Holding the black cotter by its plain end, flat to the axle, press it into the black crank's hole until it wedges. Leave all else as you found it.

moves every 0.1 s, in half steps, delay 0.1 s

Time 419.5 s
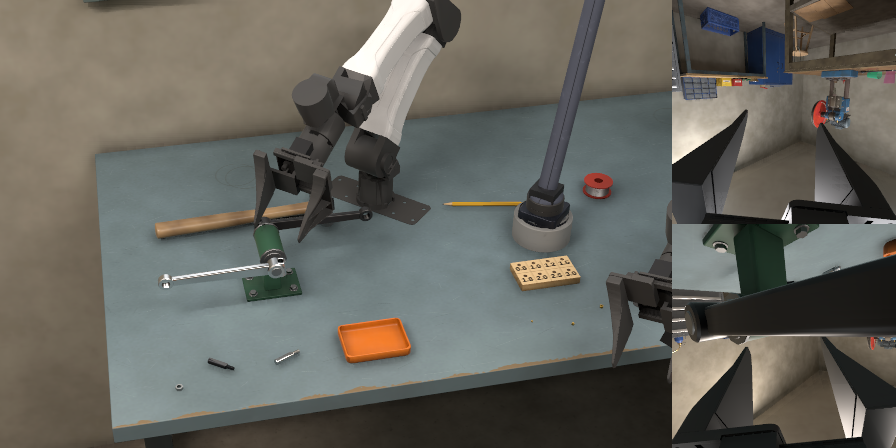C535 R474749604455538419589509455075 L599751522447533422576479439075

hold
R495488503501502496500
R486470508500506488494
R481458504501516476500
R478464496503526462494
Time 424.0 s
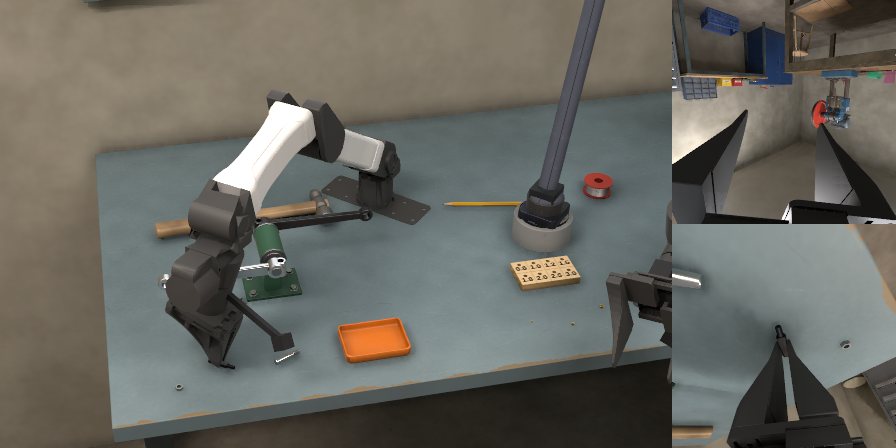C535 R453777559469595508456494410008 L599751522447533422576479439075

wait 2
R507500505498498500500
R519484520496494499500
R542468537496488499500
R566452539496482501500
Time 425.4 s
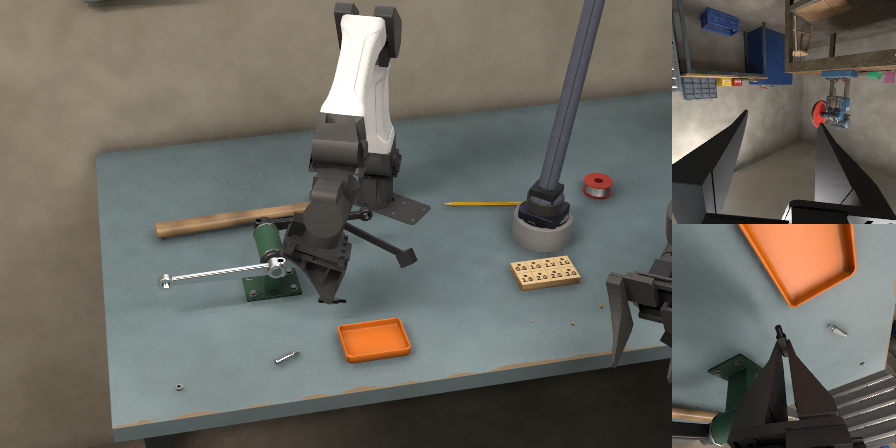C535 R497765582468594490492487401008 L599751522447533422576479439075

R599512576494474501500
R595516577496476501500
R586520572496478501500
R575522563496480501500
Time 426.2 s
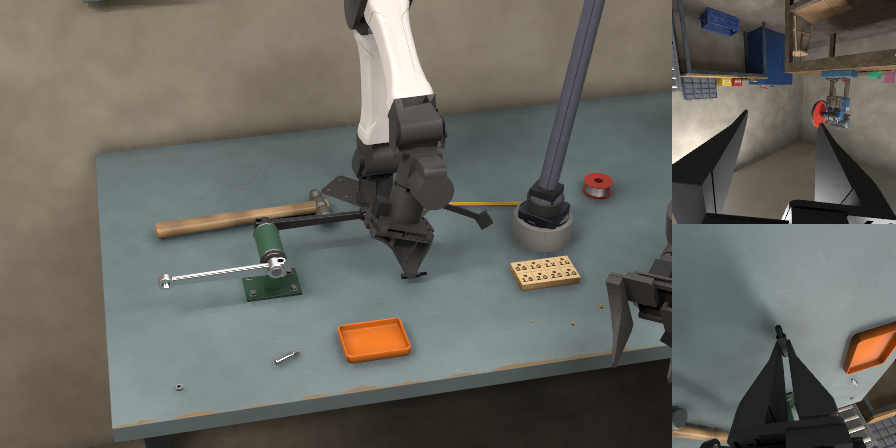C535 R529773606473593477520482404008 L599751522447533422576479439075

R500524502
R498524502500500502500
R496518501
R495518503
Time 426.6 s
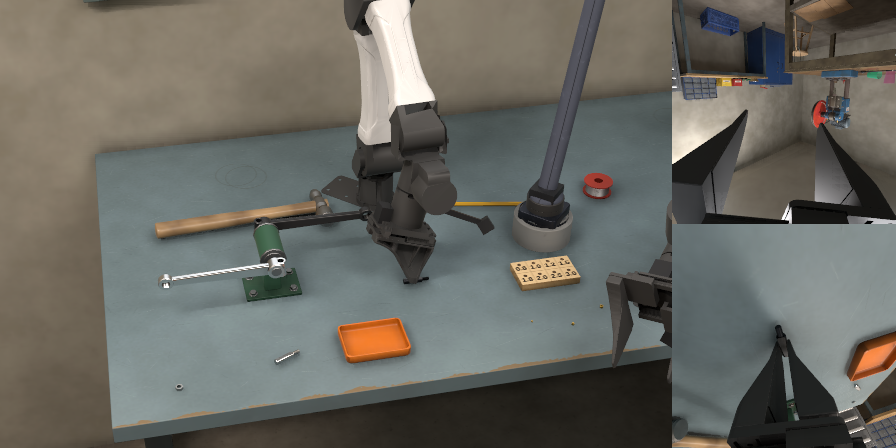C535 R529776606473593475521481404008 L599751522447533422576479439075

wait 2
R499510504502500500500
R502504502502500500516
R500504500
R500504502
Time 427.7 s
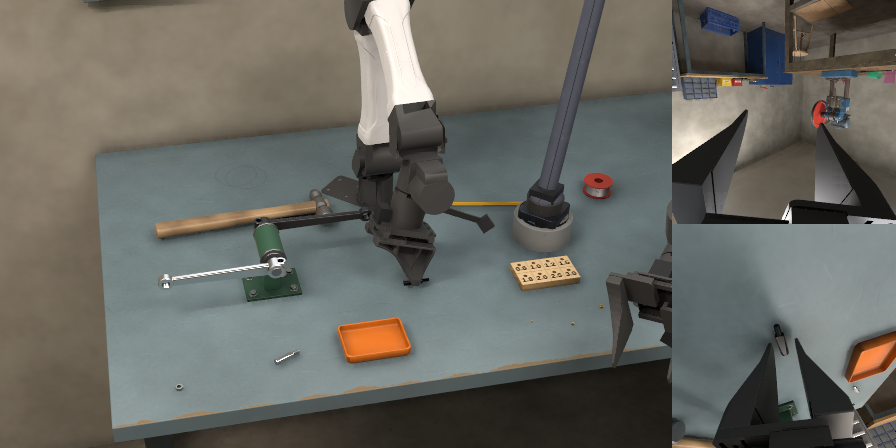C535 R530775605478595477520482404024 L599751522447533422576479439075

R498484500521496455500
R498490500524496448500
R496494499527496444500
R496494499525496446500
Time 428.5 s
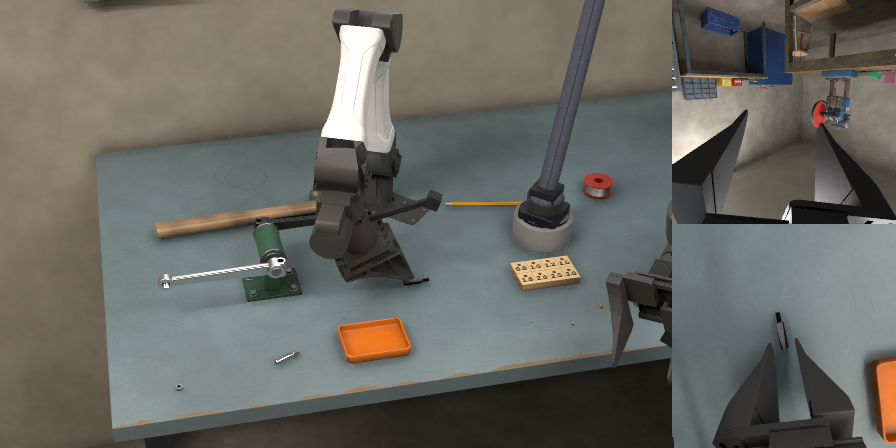C535 R528772606541591507519499402024 L599751522447533422576479439075

R498500498510498478500
hold
hold
hold
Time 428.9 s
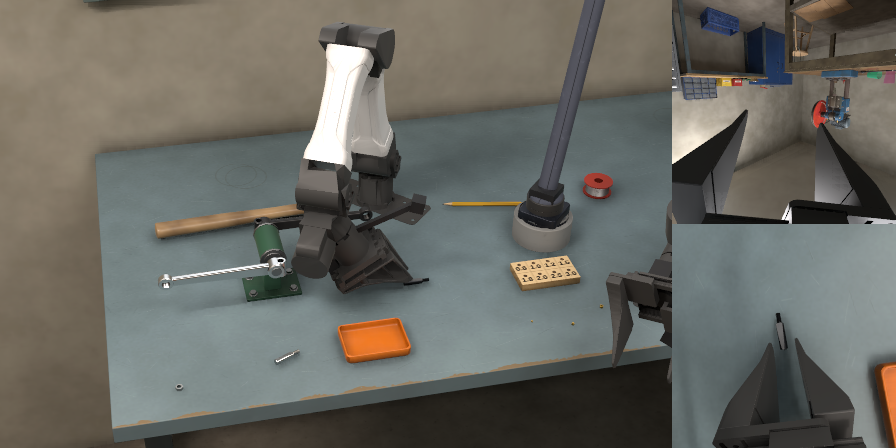C535 R528772605552585513520502402024 L599751522447533422576479439075

R498506502502500498496
R495514505504500499500
R495520505506500499500
R495520505
R497520506502498500500
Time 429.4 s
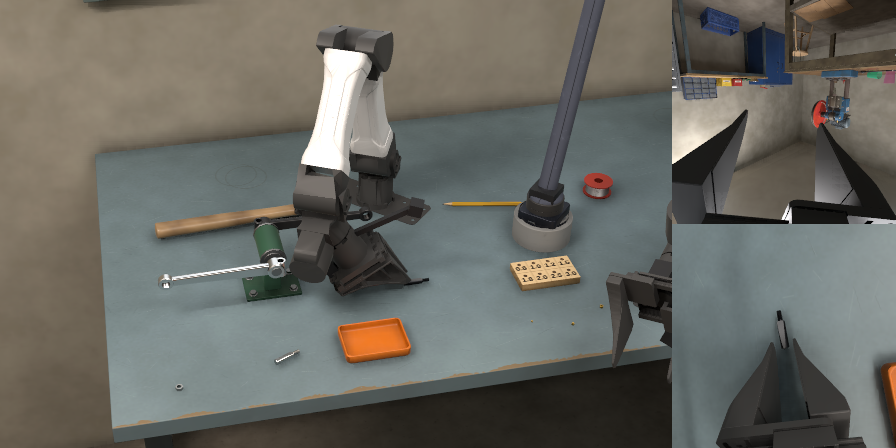C535 R527774606552584514520505402020 L599751522447533422576479439075

R497518504502498500500
R498518502
R498514502
R498516502
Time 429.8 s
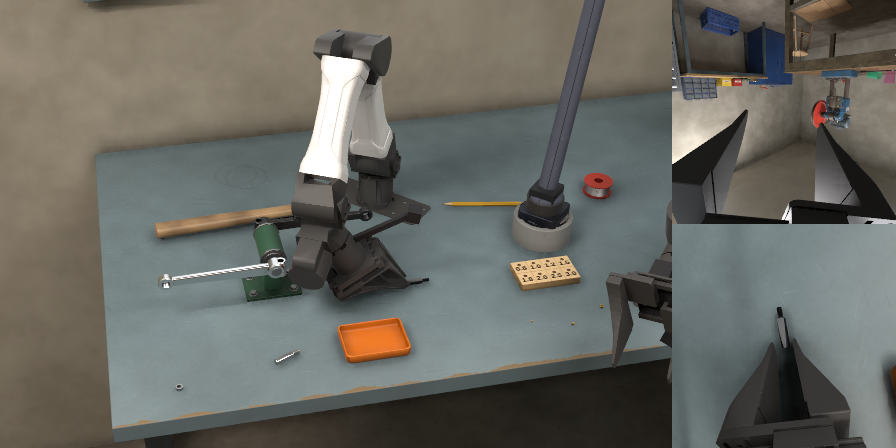C535 R527776606552584516521505402020 L599751522447533422576479439075

hold
hold
R498508502
R500502500500500500480
R500500500
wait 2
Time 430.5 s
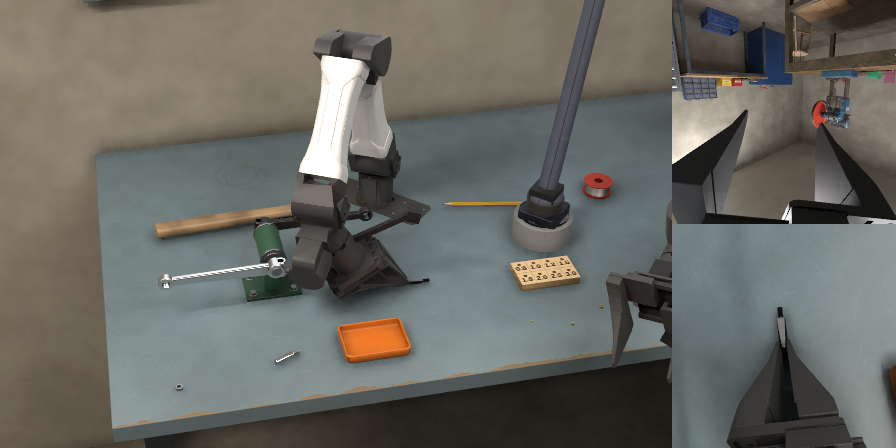C535 R527776606553584516521505402008 L599751522447533422576479439075

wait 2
R488476498499498506500
R476450495497494514500
R458436496490488533500
R438436502487484548500
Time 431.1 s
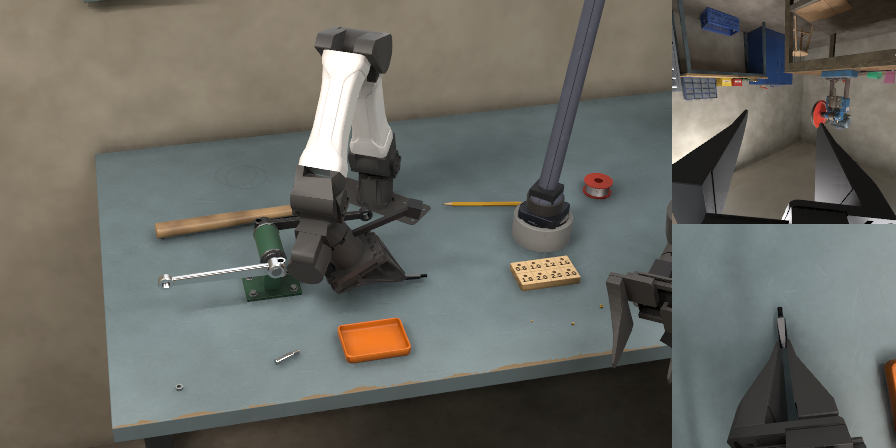C535 R525772606549586516522506403008 L599751522447533422576479439075

R425444510484484560500
R418450511483484566500
R414450512483486568500
R409444509480488570500
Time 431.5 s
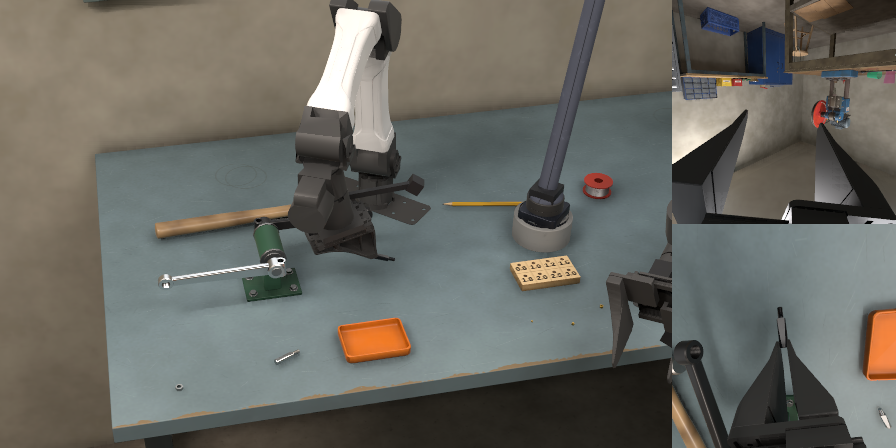C535 R511762607512599510530506405008 L599751522447533422576479439075

R408438513481494568500
R405432518480498570500
R402430522480502570500
R404430524481504568500
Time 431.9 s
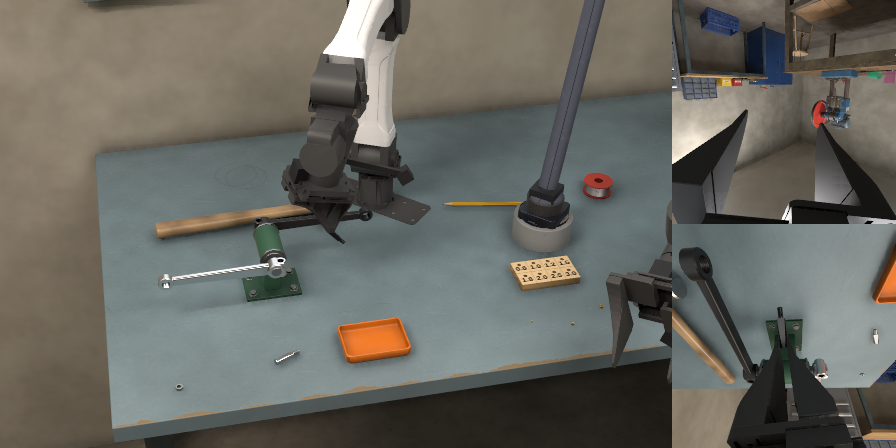C535 R493750609465594498530509405008 L599751522447533422576479439075

R409432527479508565500
R418442533480512559500
R430466533485514548500
R442490527491512535500
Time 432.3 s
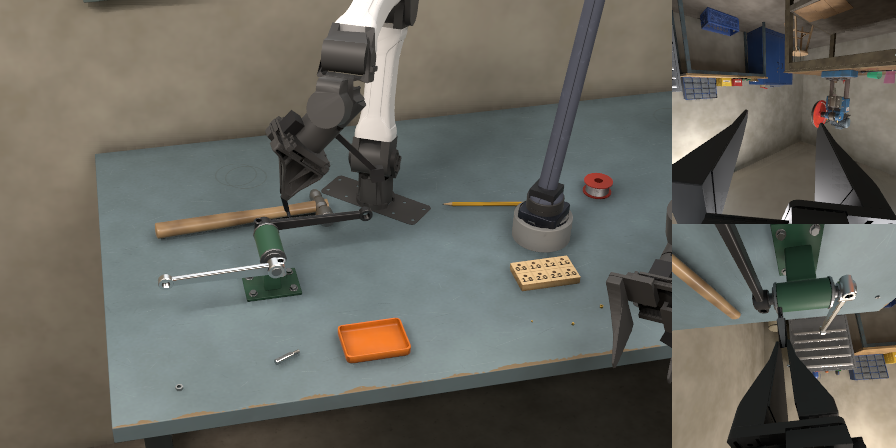C535 R475737615428568490521508403008 L599751522447533422576479439075

R458512518496508522500
R473520513
R486514508497502506500
R493504505
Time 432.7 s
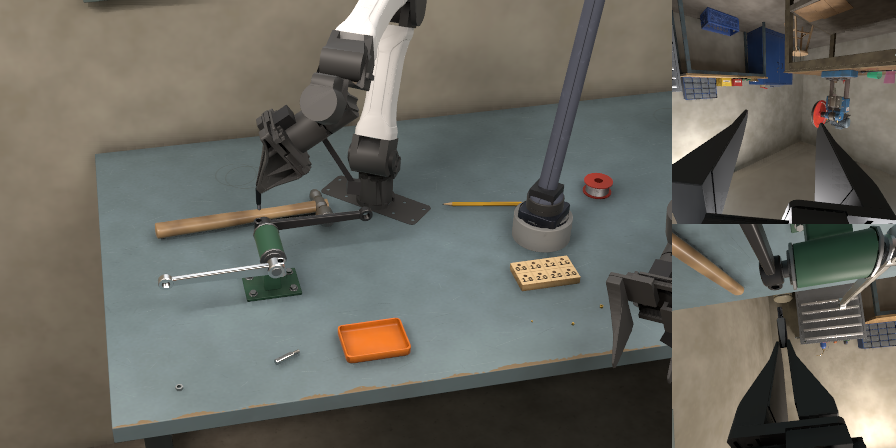C535 R466738619417555492514507401008 L599751522447533422576479439075

hold
hold
R502512500
R504522503500502500500
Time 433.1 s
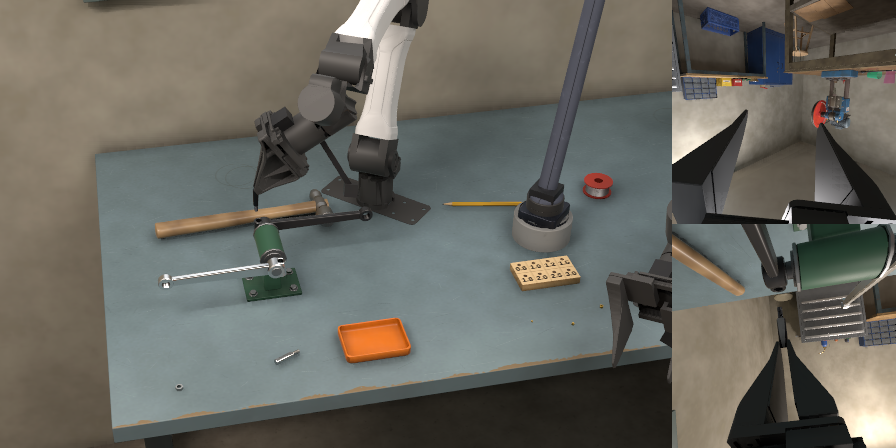C535 R466739619416554492514506401008 L599751522447533422576479439075

R504522503
R502514498498502502500
R500512498
R500514500
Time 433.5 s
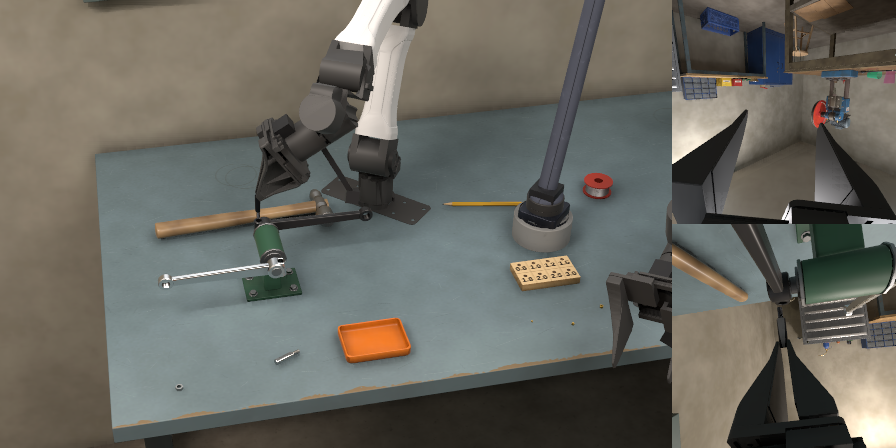C535 R467743620416554492513506401008 L599751522447533422576479439075

R502514500
R504516503
R503518505502500500500
R505522507505498497500
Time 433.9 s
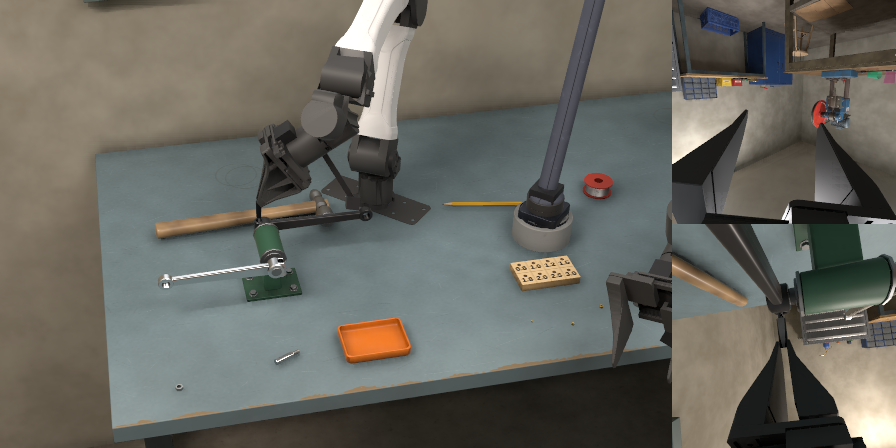C535 R467745619416554492513506401008 L599751522447533422576479439075

R508524512509498496500
R513528515512496492500
R512526512507498493500
R511524506505498495500
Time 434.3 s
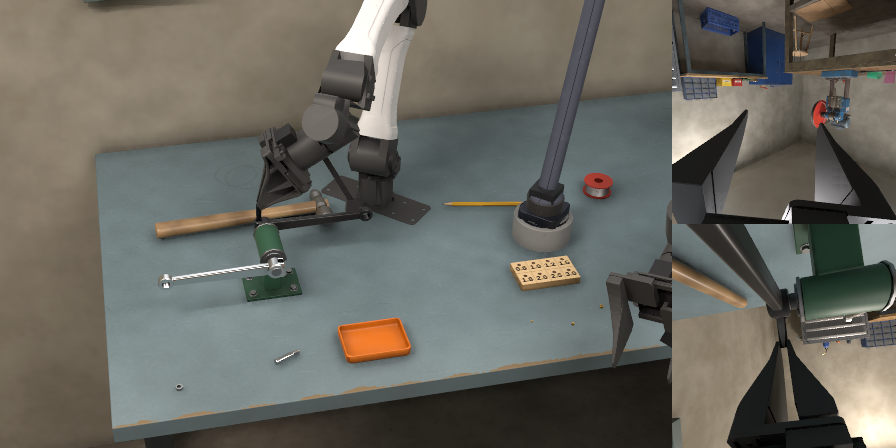C535 R467747620416554492513506401008 L599751522447533422576479439075

hold
R508524512
R510524514509498494500
hold
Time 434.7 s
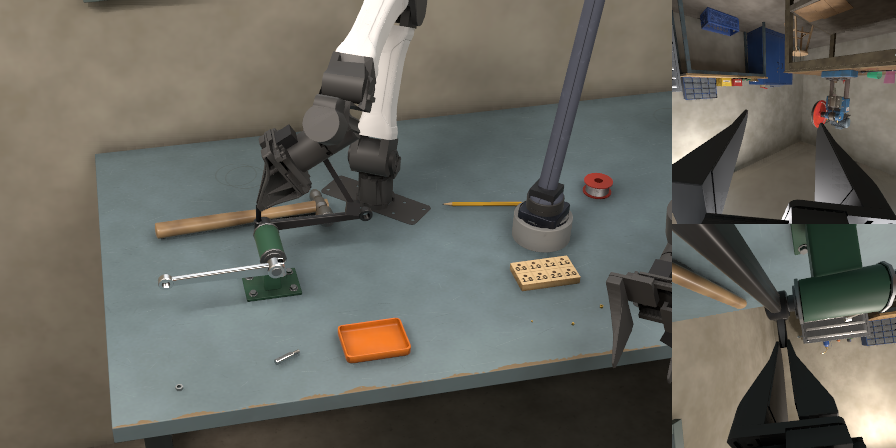C535 R467747619416553492513505401008 L599751522447533422576479439075

hold
R510518514
hold
R510522510510496492500
R508526510
R509530508
R509530508
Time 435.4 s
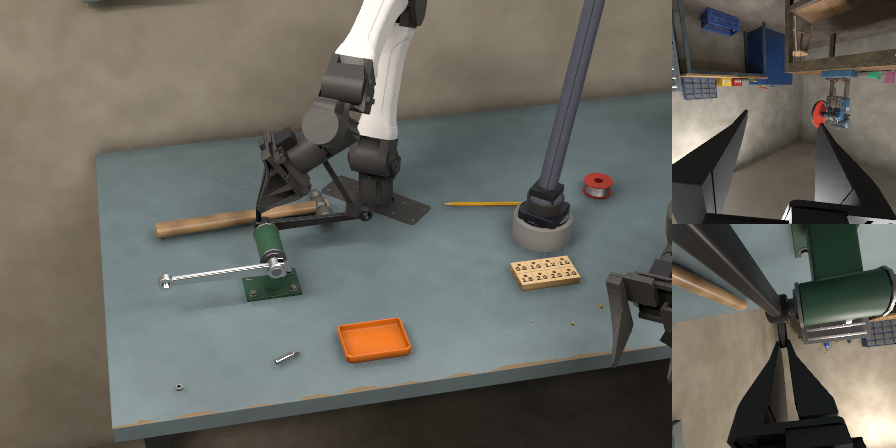C535 R467748619416554492513505401008 L599751522447533422576479439075

R509536508507496493500
R509540508
R509540508
hold
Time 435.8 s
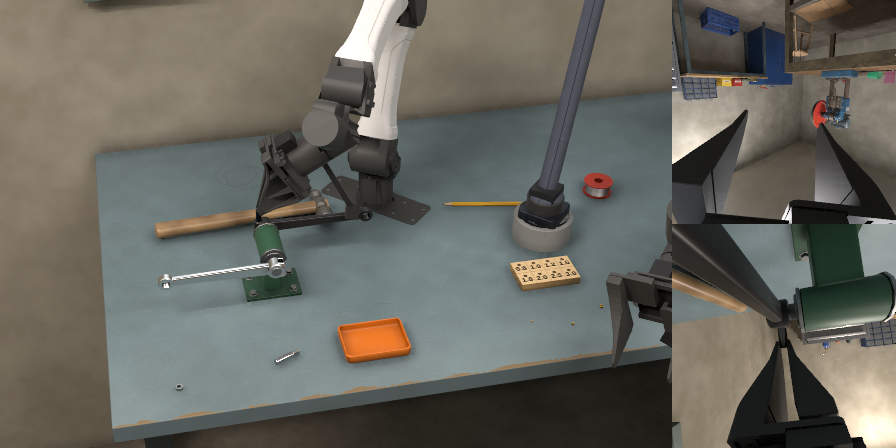C535 R466750619416553492513505401008 L599751522447533422576479439075

hold
R517538518514496489500
R525556527521494484500
R533574541529494477500
R541590553536494470500
R549604562543492466500
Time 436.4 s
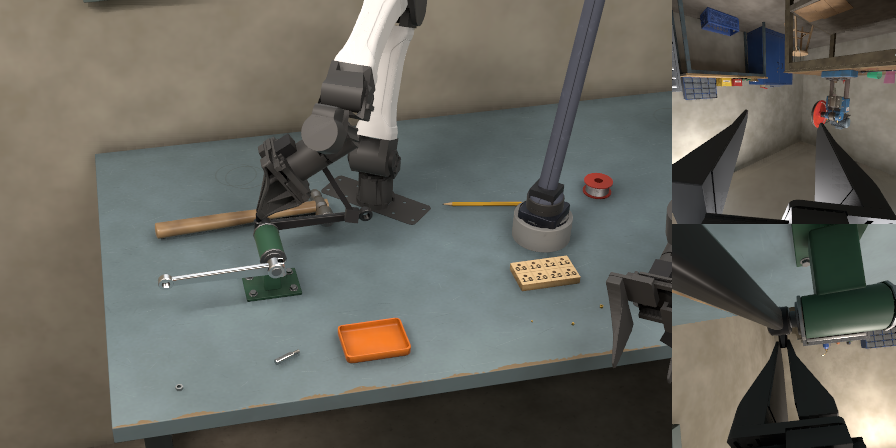C535 R467752619417555492513506401008 L599751522447533422576479439075

R556606570546490462500
R559610576548490460500
R562614579549488458500
R562614581
R561608575548490460500
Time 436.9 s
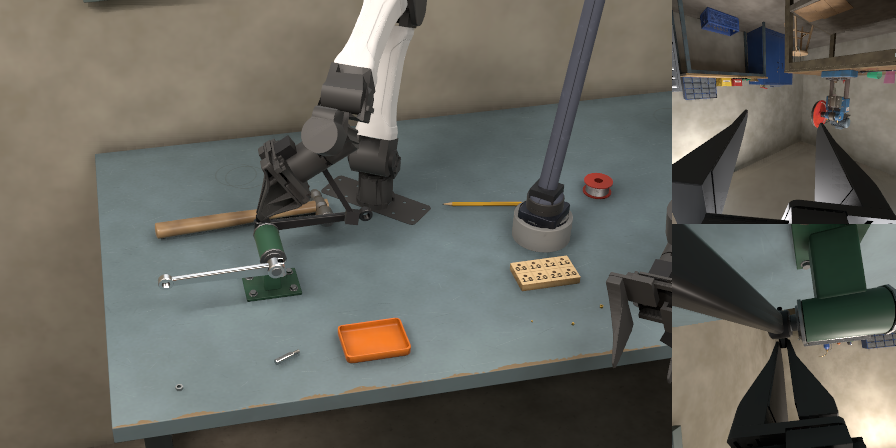C535 R467753620417555493513507401008 L599751522447533422576479439075

R546586560541492467500
R531560541529494477500
R513530529519496487500
R506516522514498492500
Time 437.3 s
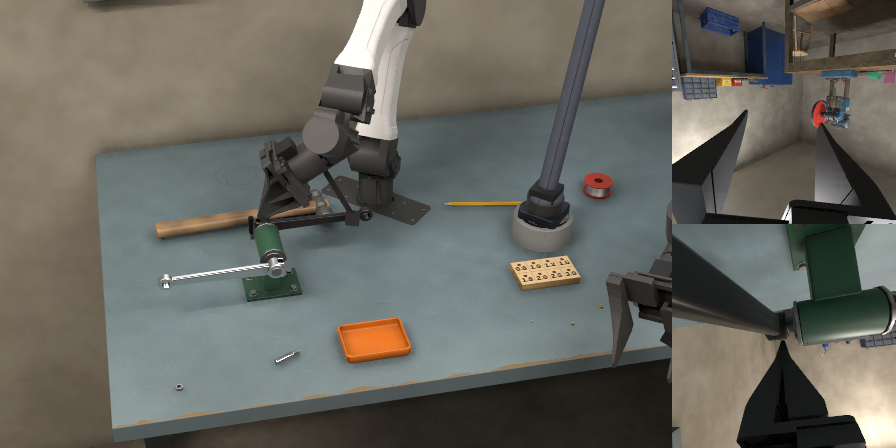C535 R467752619416554491513505401000 L599751522447533422576479439075

R506518520
hold
hold
R500500500500500500500
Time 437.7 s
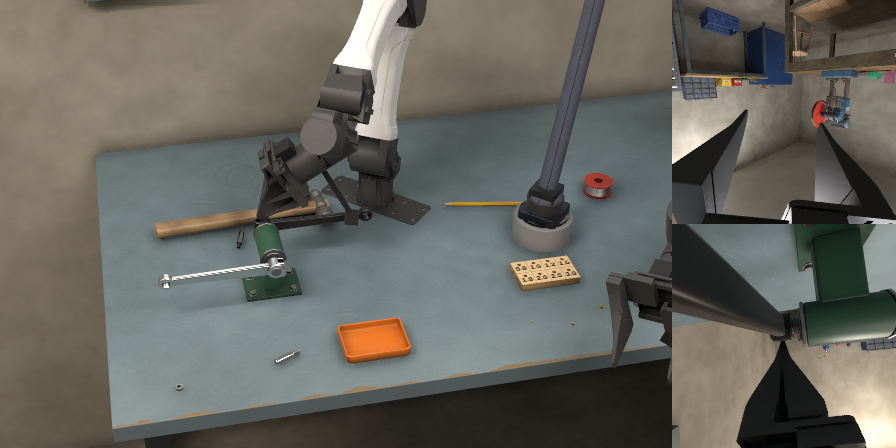C535 R466752620416554493513507401000 L599751522447533422576479439075

hold
hold
R494480509501502496500
R487462514497506493510
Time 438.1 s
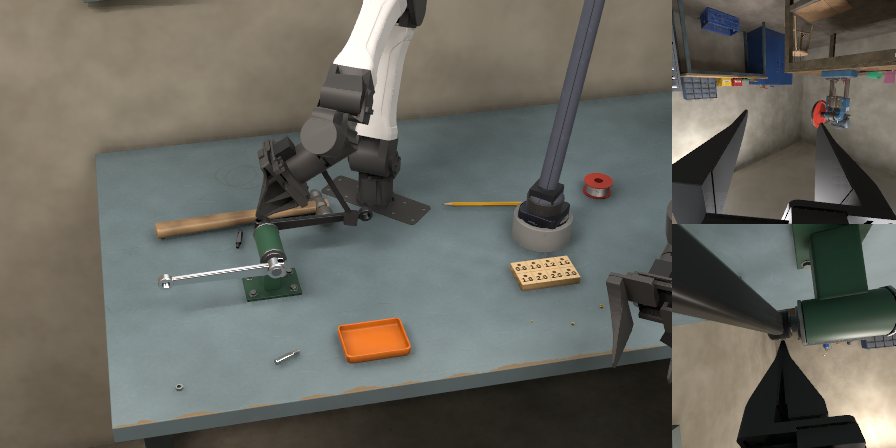C535 R466752619416553492513506401000 L599751522447533422576479439075

R477468524487522483507
R471492535481536472500
R472514537476546465506
R479526533473550462510
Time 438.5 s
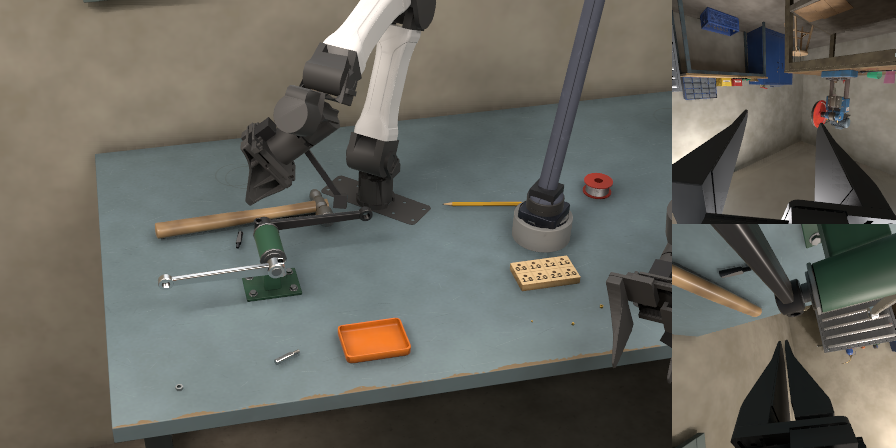C535 R461748625423564501495497400005 L599751522447533422576479439075

R486532528473554462500
R491530525472556464505
R494528521474558466500
R496528520476560467505
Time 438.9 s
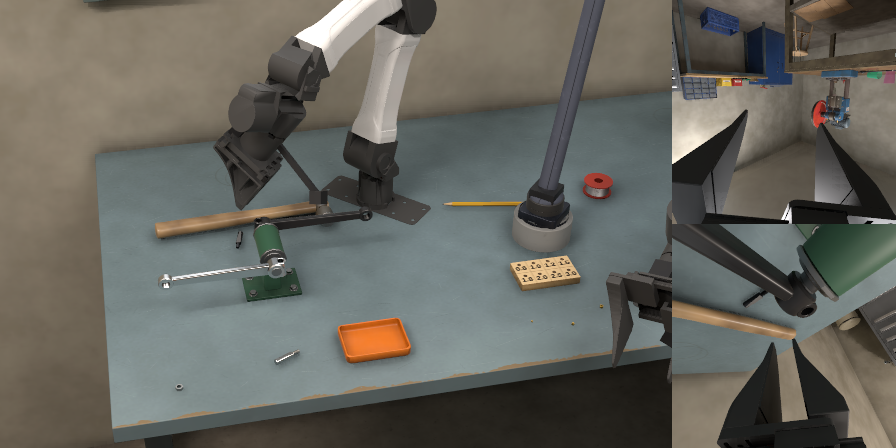C535 R459754630443581512458484411019 L599751522447533422576479439075

R497528518478560467500
R497526516479562470505
R495526513483562472500
R496526511485562473500
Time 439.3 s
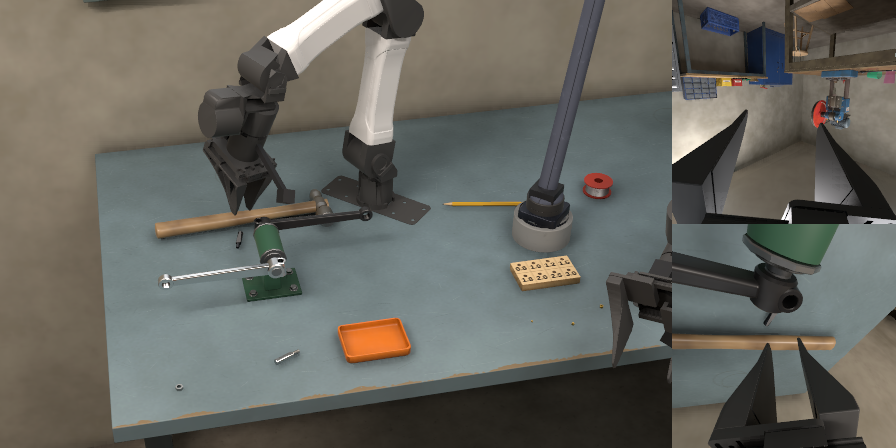C535 R458759634468593518422485439029 L599751522447533422576479439075

R496528511488556475500
R495530513492550480500
R493536515495536485500
R491540517496526489500
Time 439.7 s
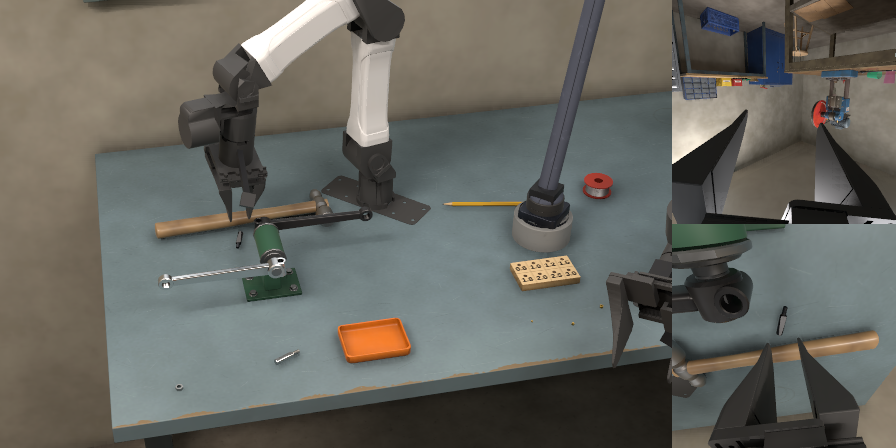C535 R457765636489598519404495471029 L599751522447533422576479439075

R496530511497514493500
R501516506499506496500
hold
R500504500500502498500
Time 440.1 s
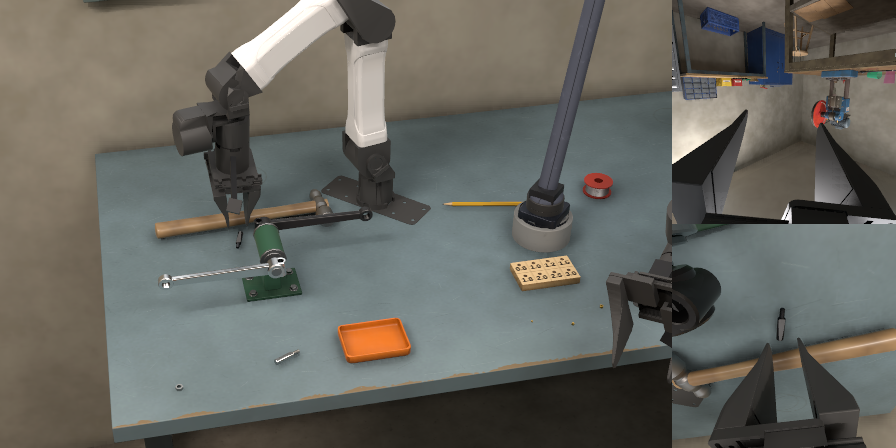C535 R456769638494598518402498479029 L599751522447533422576479439075

hold
hold
R500514500498506498497
R504528501497510495500
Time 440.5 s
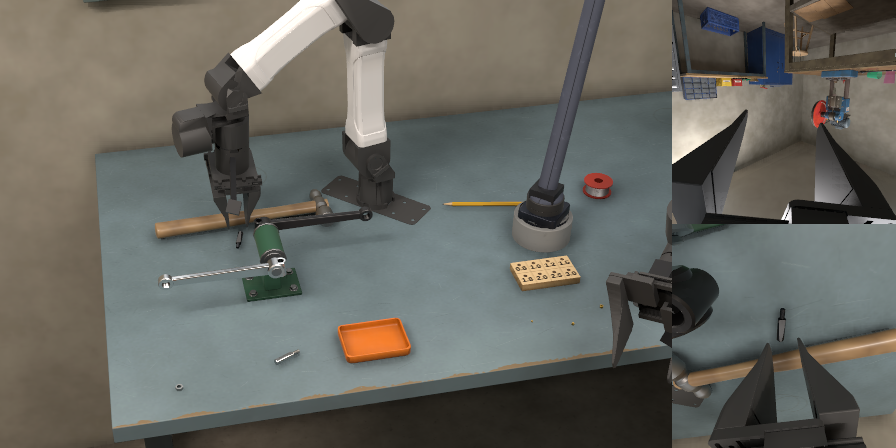C535 R456769638494598519402498479029 L599751522447533422576479439075

R506536503499510496500
R506534503499510496500
R502530502
R500526500
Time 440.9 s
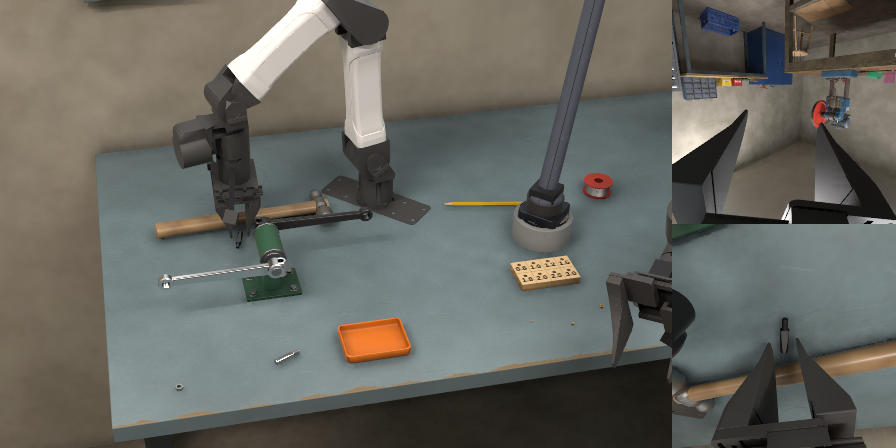C535 R457776639498598518401501486026 L599751522447533422576479439075

R500522500
R502520498
R502520498
R502520500498502500474
hold
